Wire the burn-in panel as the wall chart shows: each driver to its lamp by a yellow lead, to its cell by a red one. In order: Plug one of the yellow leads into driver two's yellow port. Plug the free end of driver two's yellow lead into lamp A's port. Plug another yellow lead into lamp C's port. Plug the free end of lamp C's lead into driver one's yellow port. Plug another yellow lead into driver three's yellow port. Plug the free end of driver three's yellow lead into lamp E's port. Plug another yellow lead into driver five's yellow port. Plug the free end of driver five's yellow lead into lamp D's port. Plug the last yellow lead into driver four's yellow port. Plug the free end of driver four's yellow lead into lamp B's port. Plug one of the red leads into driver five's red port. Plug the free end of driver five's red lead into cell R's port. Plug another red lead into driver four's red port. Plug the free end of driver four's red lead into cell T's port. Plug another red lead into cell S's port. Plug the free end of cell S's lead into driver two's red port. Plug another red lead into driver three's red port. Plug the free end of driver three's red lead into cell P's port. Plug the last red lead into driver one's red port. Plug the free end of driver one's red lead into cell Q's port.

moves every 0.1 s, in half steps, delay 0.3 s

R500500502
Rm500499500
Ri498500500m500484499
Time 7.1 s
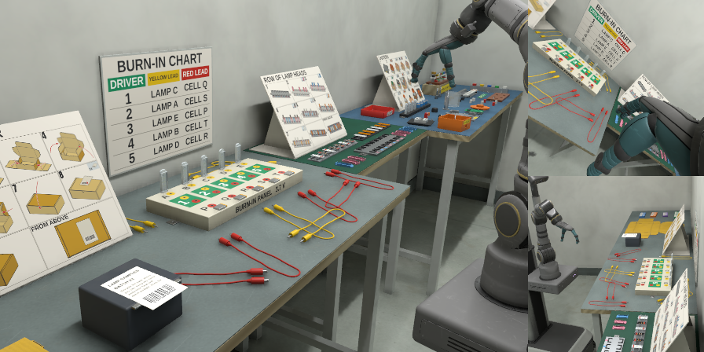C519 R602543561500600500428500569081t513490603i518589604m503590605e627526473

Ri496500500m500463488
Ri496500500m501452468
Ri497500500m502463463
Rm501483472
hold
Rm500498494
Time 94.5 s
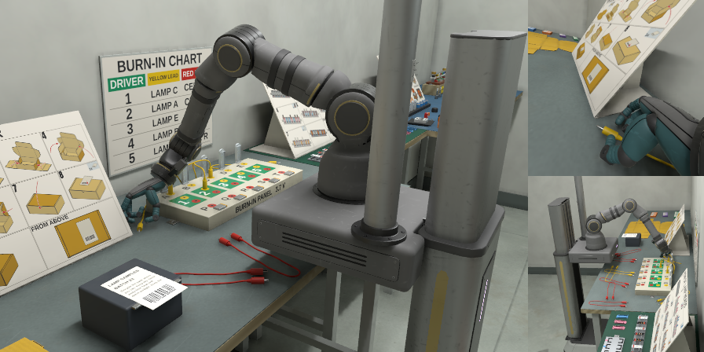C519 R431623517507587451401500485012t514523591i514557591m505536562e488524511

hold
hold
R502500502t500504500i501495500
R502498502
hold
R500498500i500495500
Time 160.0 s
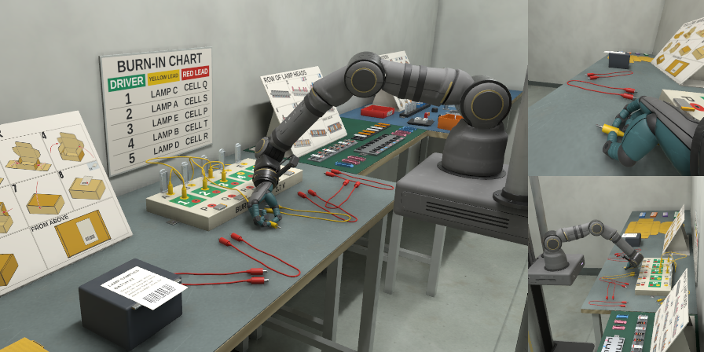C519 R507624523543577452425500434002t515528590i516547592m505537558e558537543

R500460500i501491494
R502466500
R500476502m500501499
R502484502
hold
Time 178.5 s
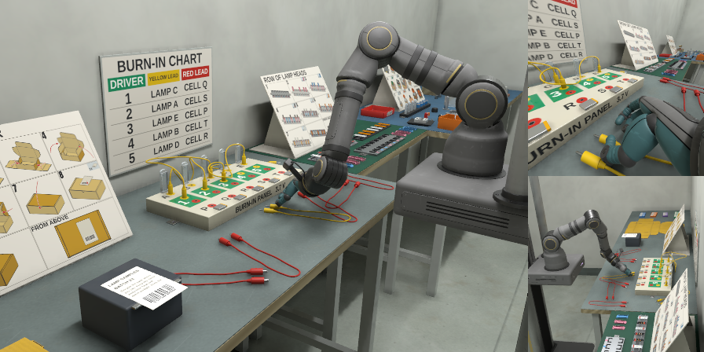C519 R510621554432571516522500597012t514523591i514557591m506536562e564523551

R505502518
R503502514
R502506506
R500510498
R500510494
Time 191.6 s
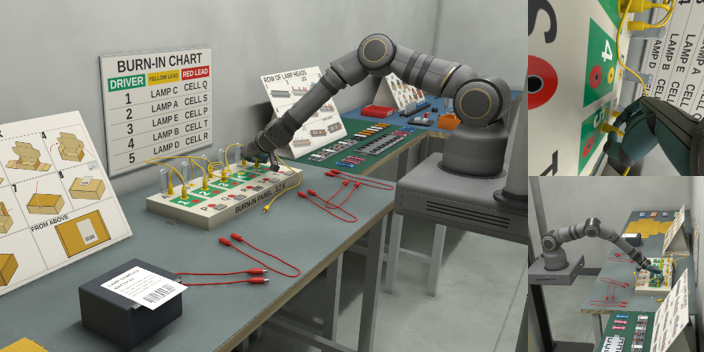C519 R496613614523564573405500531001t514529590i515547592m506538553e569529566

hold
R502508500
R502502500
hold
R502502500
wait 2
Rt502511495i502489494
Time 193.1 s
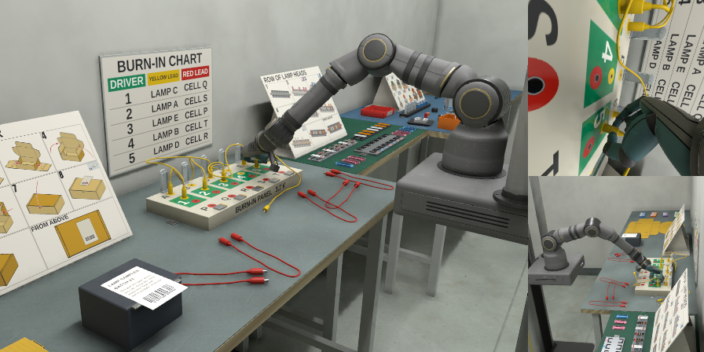C519 R496613614524565573405500531004t514527590i516549593m506538553e569529566

Rt500498500i499505499m500499507
Ri500501500m500500505
R500496496m500500504
R498494490
R493486476i500499500
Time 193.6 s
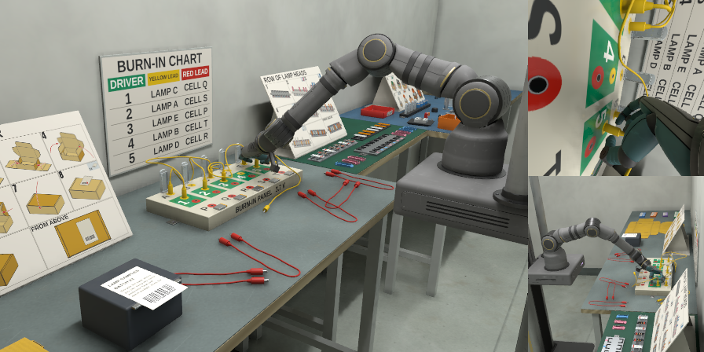C519 R496613614524565573405500531013t514522590i514558591m506536558e569529566

R488476463
R484456453
R484434451
R490418454500500502500
R498412462498498506500e527440489
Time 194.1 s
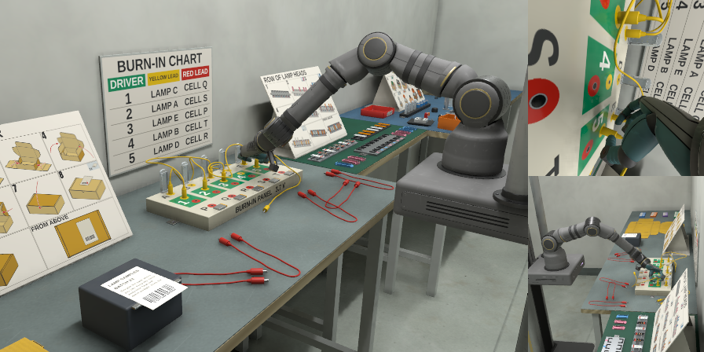C519 R495611610524565573405500531012t514522590i514557591m506536562e569527565

R506422466497494516500e536438494
R514444463495490528500e540440498
R520468455492488536500
R524486449488484541500
R523494445482482539500
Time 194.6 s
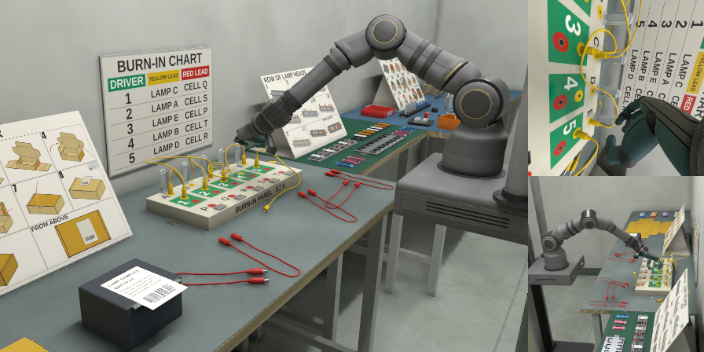C519 R493596601520566573404497529011t514523590i514556591m506536562e572516561

R525498443476480537500
R523498443470480534500
R523500445467482530500
R523500445463482524500
R523498447461482520500
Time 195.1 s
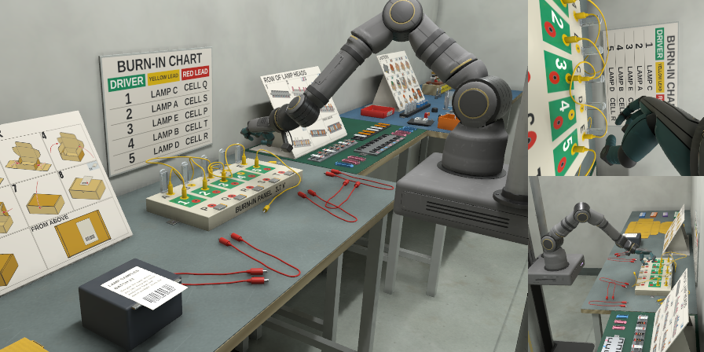C519 R497591590492574566406472520011t514523590i514556591m506536562e581506561

R521498447457484516500e547486526
R522498449454486510500
R519498447452488506500
R517498447452490500500
R517500447452494496500
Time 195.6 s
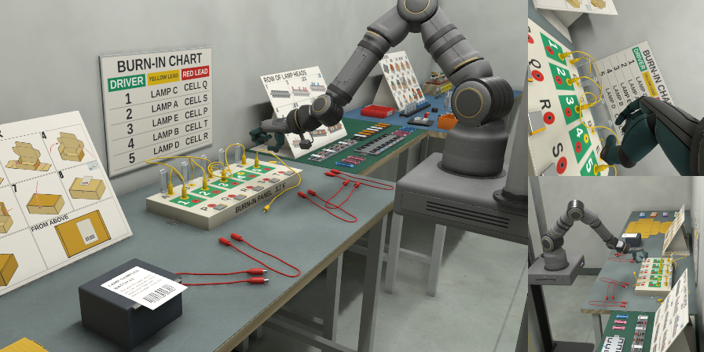C519 R501592577470586542410460517011t514523590i514556591m506536562e590502565

R517508447451498490500
R516522449453502486500
R514542453453506482500
R510562459457508480500
R509576470461512478500
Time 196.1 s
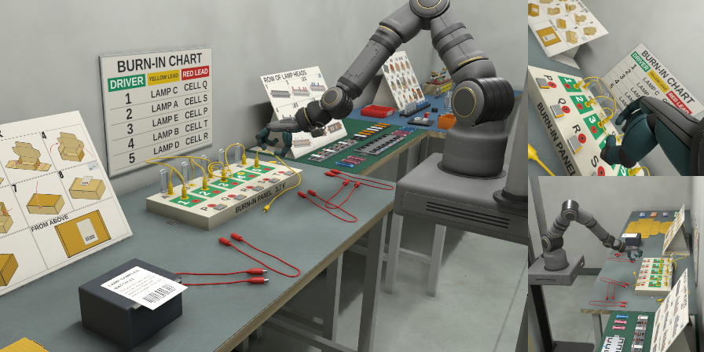C519 R505592564468594508409467525011t514523590i514556591m506536562e597500568

R505576480467512480500
R504568490477510483500
R502552496486508491500
R502536500
R500520502498502498500
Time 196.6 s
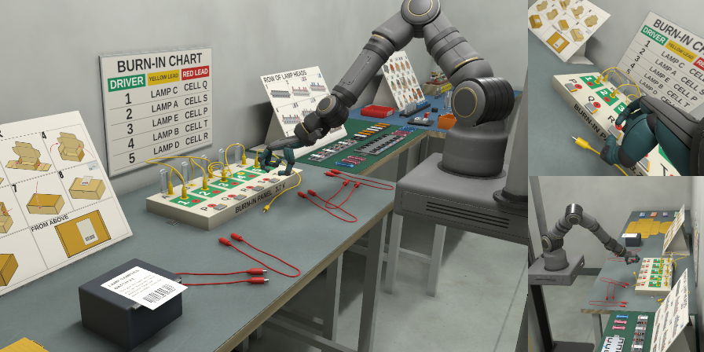C519 R507605554481596480408490538011t514523590i514556591m506536562e593506572

hold
hold
hold
hold
R500500502496498502500
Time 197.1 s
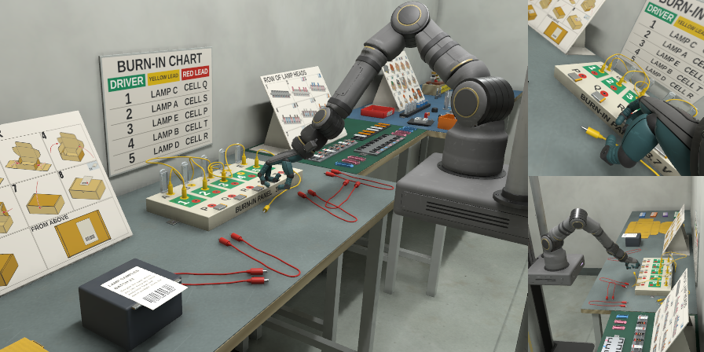C519 R508613554485595474409497541011t514523590i514556591m506536562e589511574

R500500502492494504500
R502502504482488507500
R502504508477484511500
R502508510471482511500
R501510512469482514500
R500512510474484509500
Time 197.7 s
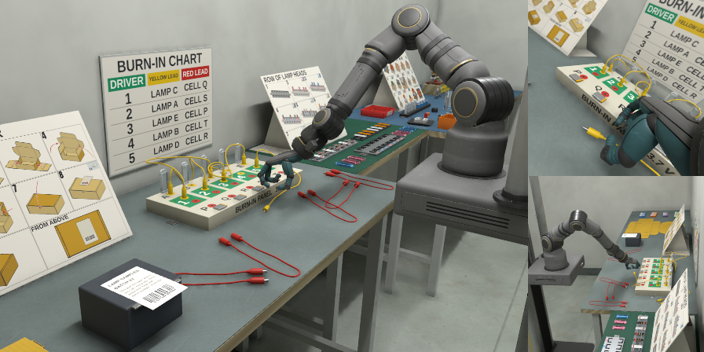C519 R508613554484594470408497538011t514523590i514556591m506536562e591513577

R500510508480488507500
R500508506
hold
hold
hold
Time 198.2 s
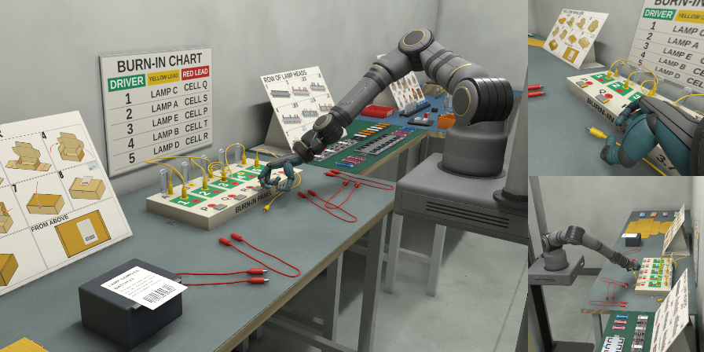C519 R508615555482585450404496528011t514523590i514556591m506536562e600528590

hold
R497508488
R493516474
R490526466
R490530466500502500500
R493530476
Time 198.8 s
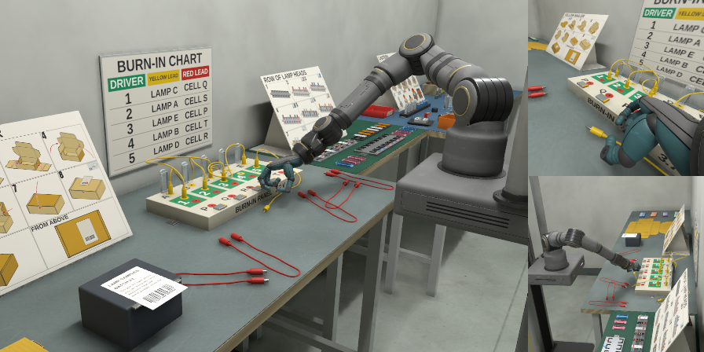C519 R508616555482584448404496527011t514523590i514556591m506536562e601530591

R495528484
R498522492
R500514496
R508508498
R512504497
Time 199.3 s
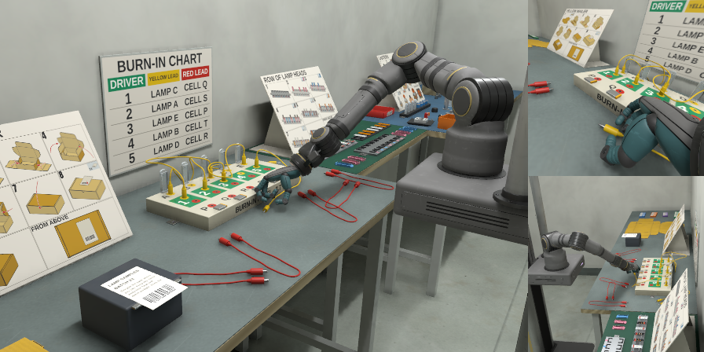C519 R506622549482584449404496527011t514523590i514556591m506536562e597535591

R514504497i499501501
R512504497i499502502
R504508500
R498514502
R494516502i499502502
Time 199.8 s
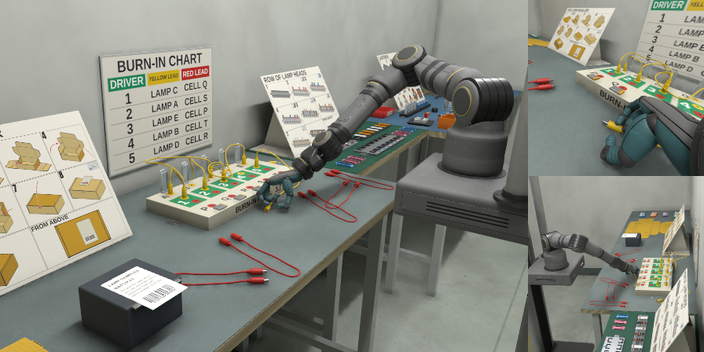C519 R508623548482584449404496527011t514523590i515555590m506536562e598537591

R496518502i499503503
R498518502i498505505
R500516502
Ri497507506
Ri497507507
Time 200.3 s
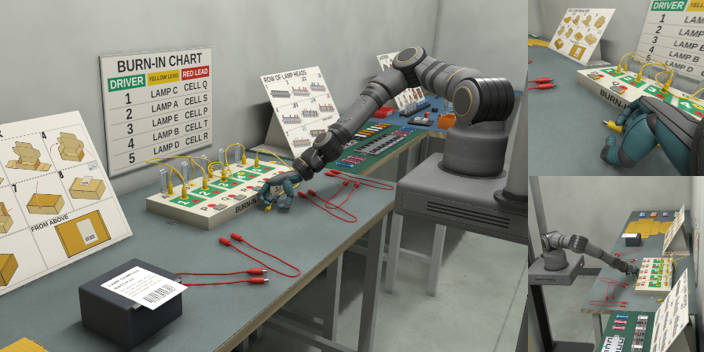C519 R507624548481584449404495527010t514523590i515554588m506536562e597538591

Ri497508507
Ri497509507
Ri497510507
R500514502i497510508
R500504510i496511508
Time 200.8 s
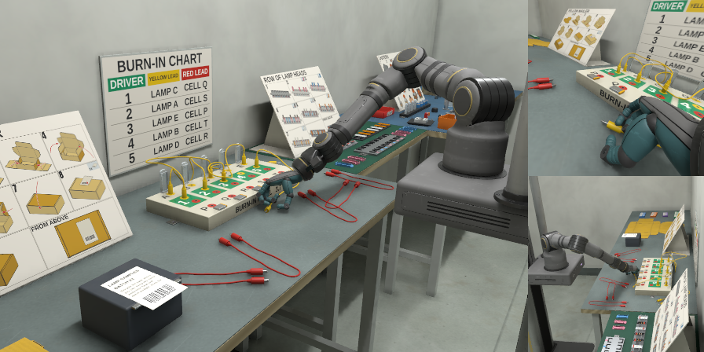C519 R507624548481584449404495527010t514523590i515554589m506536562e597538591

R501492520
R502474532i496512507
R504460540
R504454534i500498498
R503464524i501493495
R503482514i502492495
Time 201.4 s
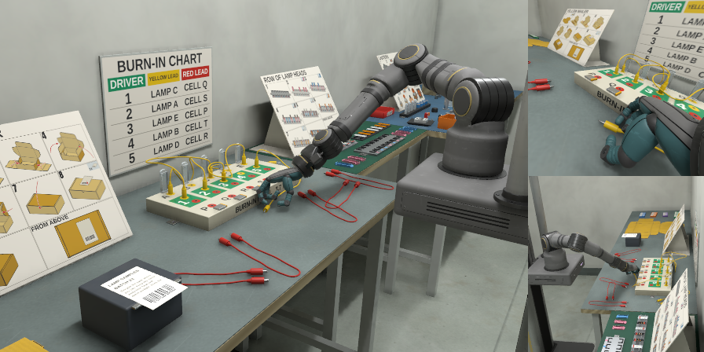C519 R508622550482584449404496527015t514523590i513562597m506536562e599536591

hold
hold
Ri500499499
hold
hold
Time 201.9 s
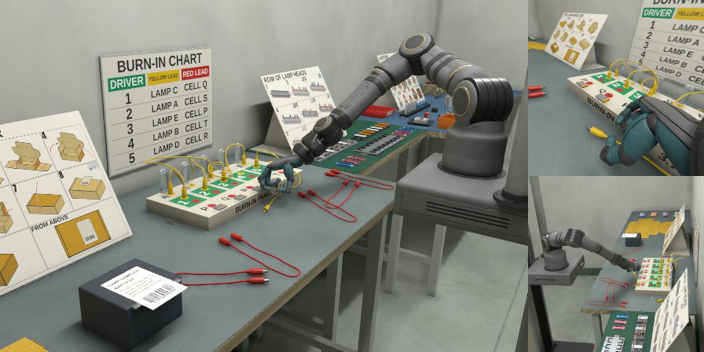C519 R508615555482584449404496527012t514522590i514557592m506536562e601530591

hold
R498500498506498500500
R498500496514496497500
R496500494526494497500
R496498492536492494500
R494498492540492494500
R494498490542492492500e445436435
R494500490542492492500e446442429
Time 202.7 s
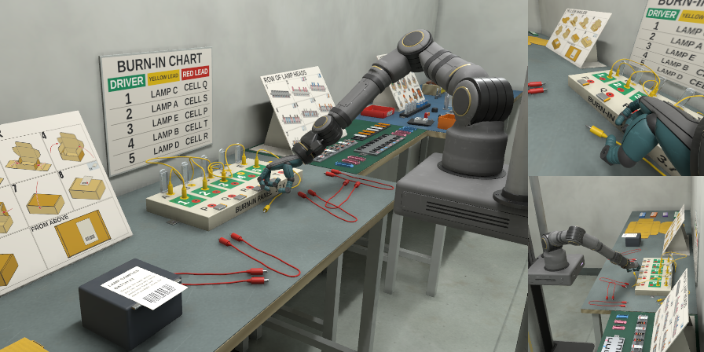C519 R508616555484587454403495525012t514523590i514556592m506536562e599526588

R496500490542490492500e446446421
R496500492542490494500
R496500492542490494500
R494500492544490494500
R494500490544490494500
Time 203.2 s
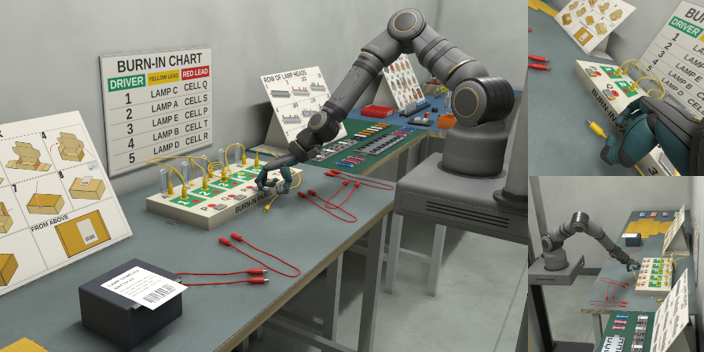C519 R507616554491598482402494517012t514523590i514556592m506536562e587514575

R494500490542492494500
R496500490542492492500
R496502490542492492500
R496502490542490492500
R496502492542492494500
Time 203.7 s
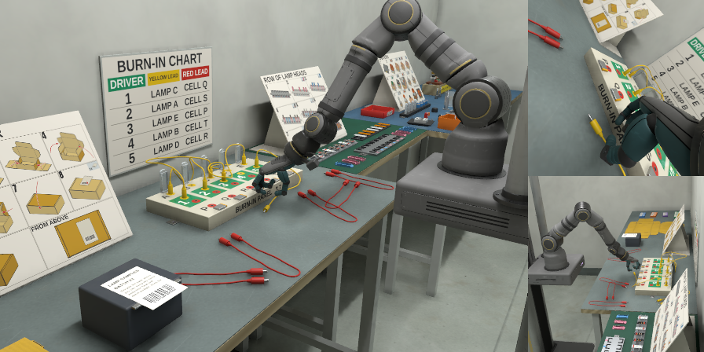C519 R506617553495599512400494508012t514523590i514556592m506536562e578506556

R498502494540492494500
R498502494532494494500
R498504496522496495500
R500512498512498497500
R500522500
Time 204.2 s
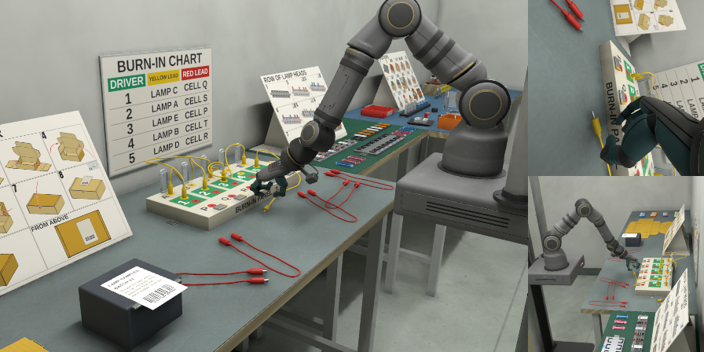C519 R505617552498591541400498500012t514523590i514556592m506536562e572506541

R500530502
R500530502
R500526502
R500520502
R500516500
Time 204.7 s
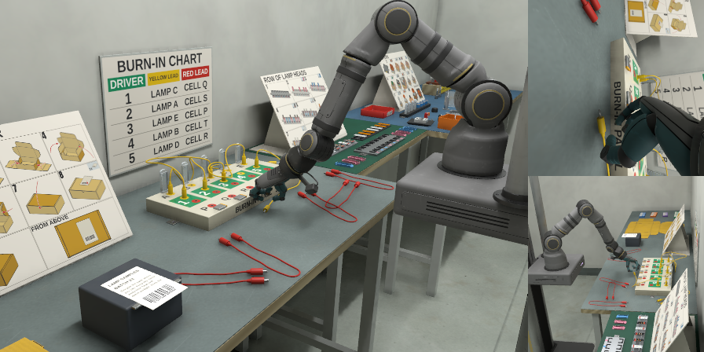C519 R504620551499586550400500498012t514523590i514556592m506536562e569509537

R502512500
hold
R508504500e500502510
R514500495
R522500493
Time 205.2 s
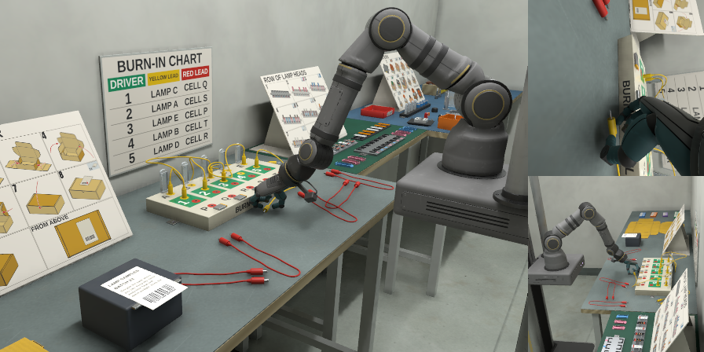C519 R504624551499586550400500498012t514523590i514556592m506536562e567513538

R527498489
R531500486
R531498486
R529498487
R526500491
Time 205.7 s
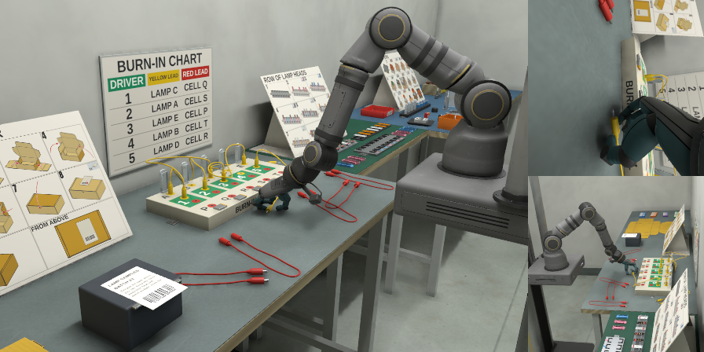C519 R507625550499587550400500498012t514523590i514556592m506536562e567512539

R520500493
R510494498
R504488500
R502476502494500500500
R502466504488502503500
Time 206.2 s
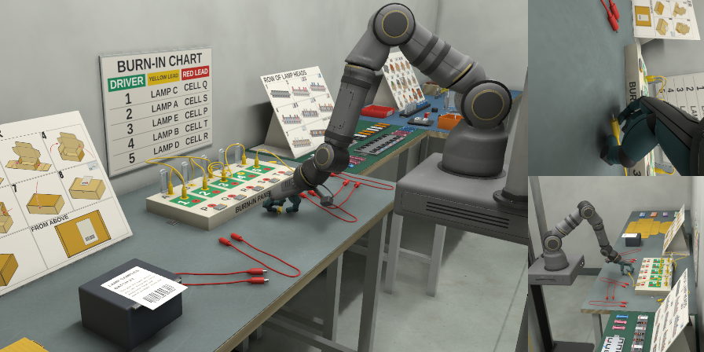C519 R513625547499587550400500498012t514523590i514556592m506536562e568511538

R502458506478504503500
R502458508470506503500
R500466510462508504500
R501476512460510506500
R501486514458510506500
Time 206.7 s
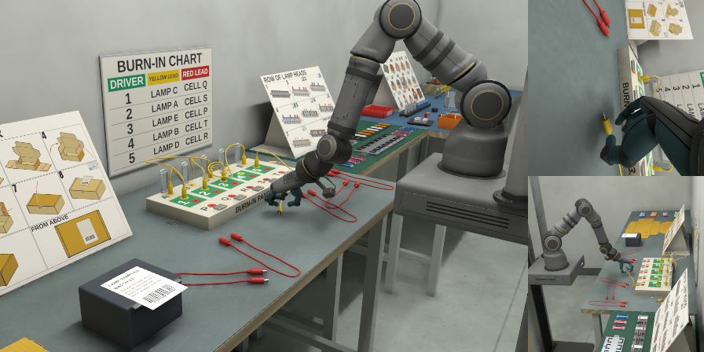C519 R514620547499589545400499499012t514523590i514556592m506536562e572506539

R503492514458510506500
R503498514456508504500
R503500514456508504500
R503500514456508506500
R503498514456510506500
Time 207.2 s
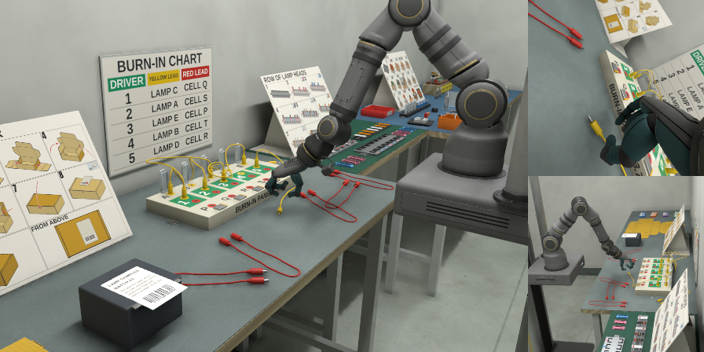C519 R514615548497598518400496507012t514523590i514556592m506536562e579501549

R501498514458510506500
R501500512458510506500
R501500512458508506500
R503502512456508506500
R503500514456510506500
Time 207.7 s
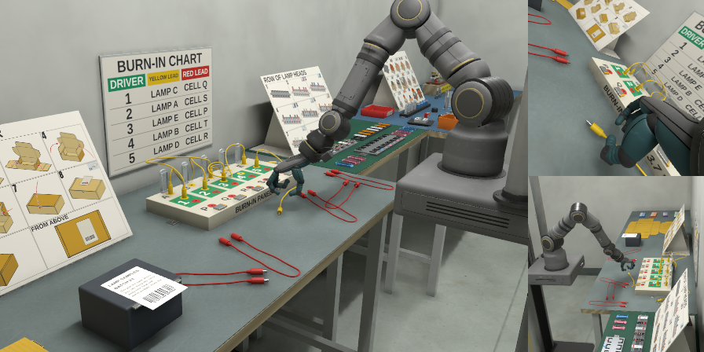C519 R515615550494599487401496515012t514523590i514556592m506536562e587506568

R503502514456510506500
R503500512458510506500
R500502510460508508500
R500502508468506506500
R500500506478504505500
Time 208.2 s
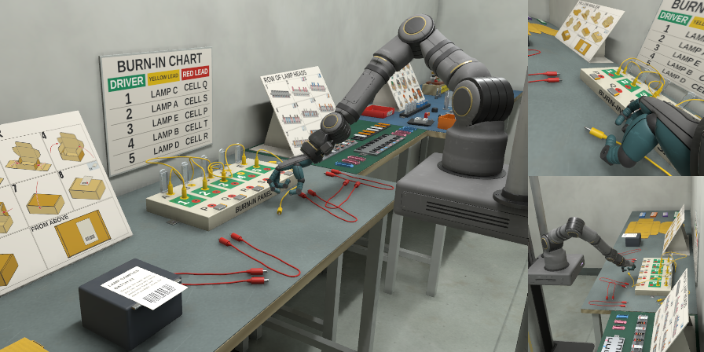C519 R515615551488590457403498523012t514523590i514556592m506536562e599520586

R500500504488502503500
hold
hold
hold
hold
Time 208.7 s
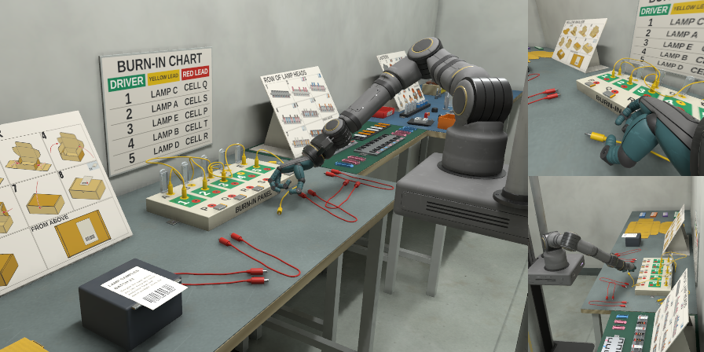C519 R515615552483578440404499527012t514523590i514556592m506536562e608533593

hold
R502500498
hold
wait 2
R493508488500492498500
R489516477500484498500
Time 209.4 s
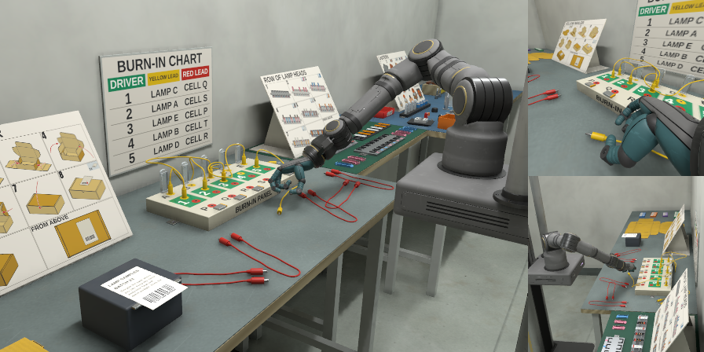C519 R515615552482578439404500527012t514523590i514556592m506536562e608533594

R484526469500478498500
R487530471500478500500
R489532479500482500500
R493530484500488500500
R498528492
R500524498
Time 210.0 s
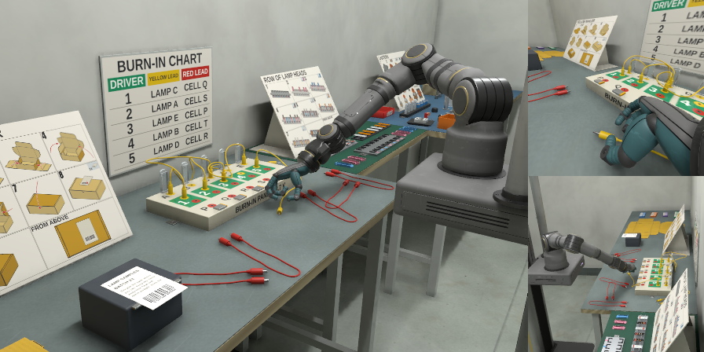C519 R513619547490578438401500517012t514523590i514556592m506536562e603537593

R500520500
R500512502
R500506500
Rm499500501
R500502500
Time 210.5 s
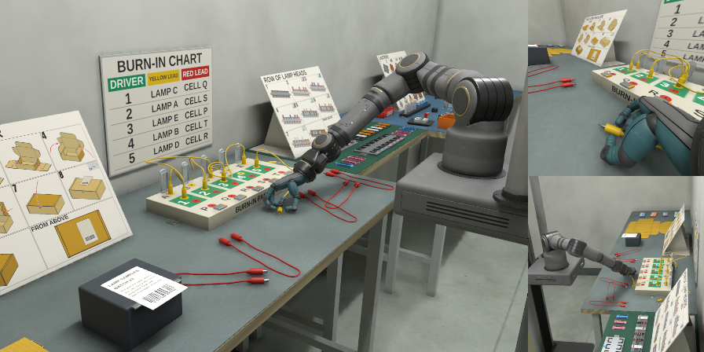C519 R512625545493578437401501512012t514523590i514556592m506536562e601542593

hold
Rm500501501
Rt500500501
Rt500502500i500498500
R500500500t500505500i500495500m500500501
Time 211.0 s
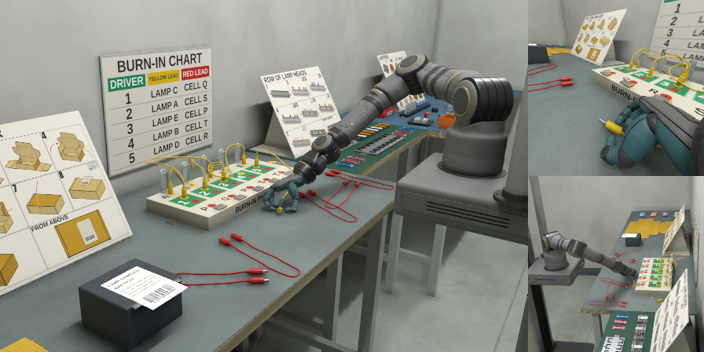C519 R512626546493578438401500512011t514523590i514556591m505536562e601543593

R500498500
Ri500495500
Ri500495500
Rt500501500i500495500
Rt500501500i500501500
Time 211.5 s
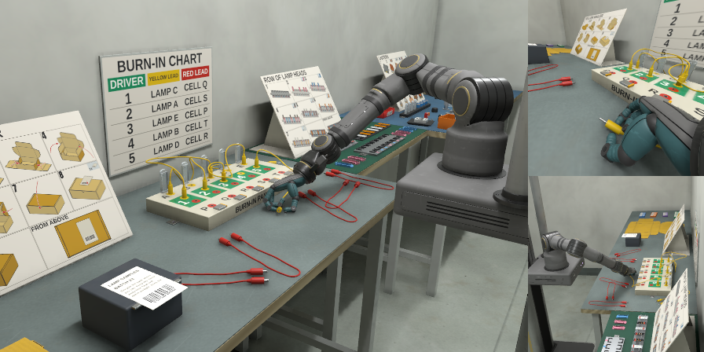C519 R512626546493578438401500512007t514526590i515553591m505536562e601543593

Rt500499499i500498499
Rt501504498i501494497m500500498
Rt501508495i502489494m500500497
R500498500t501510495i502490494
R500494500t501511495i502490495m500500497
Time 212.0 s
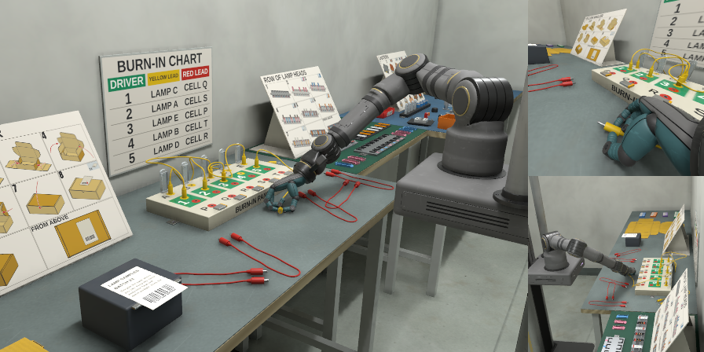C519 R512625546493578438401500512004t514527590i515551592m505536562e601543593

R500490500m500500497
R500480500
R500470500m500500497
R500462500
R500460500
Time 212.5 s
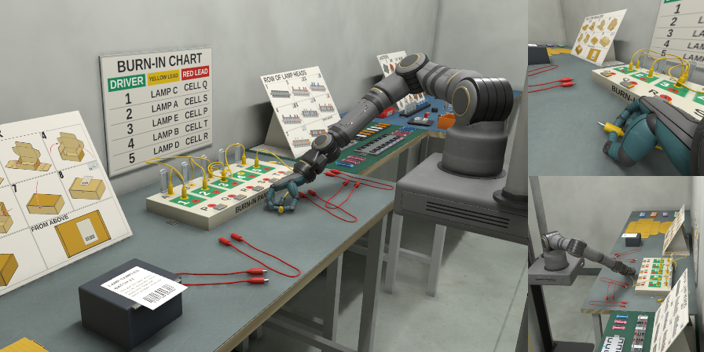C519 R512625545493578438401500512001t514528590i516547591m505536558e601542593

R500462502m500500498
R500466502500498500500
R500476500
R500484500t502511495m500501499
hold
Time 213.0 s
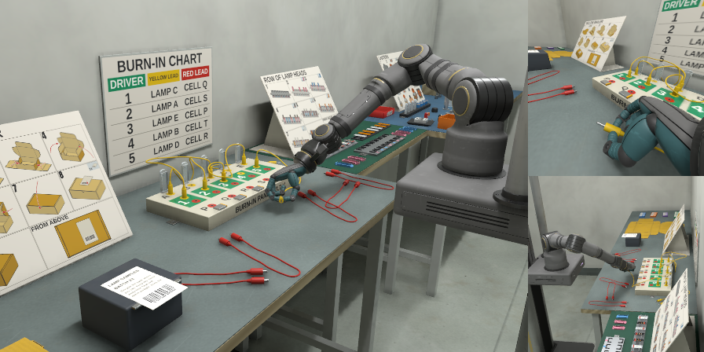C519 R512618545493578438401500512001t514528590i516547591m505536555e602536592

hold
R500498502
hold
hold
hold
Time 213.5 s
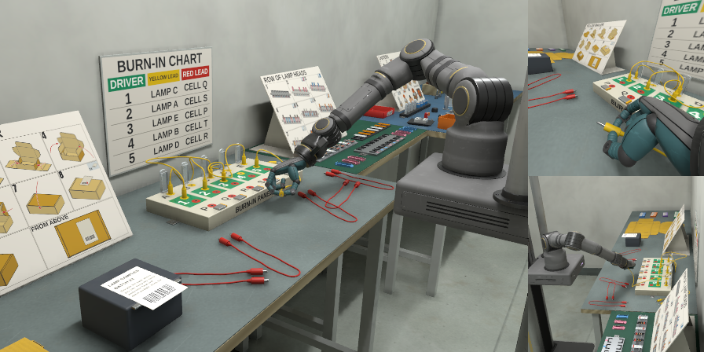C519 R512614545494578438401501511002t515529590i516547591m505537553e602533592

R500488500504498500500
R498472502512496499500t502512494i502489494
R492444506522490499500
R487422515532486498500
R479404525538482498500
R474398533542480498500
R468406544542480500500
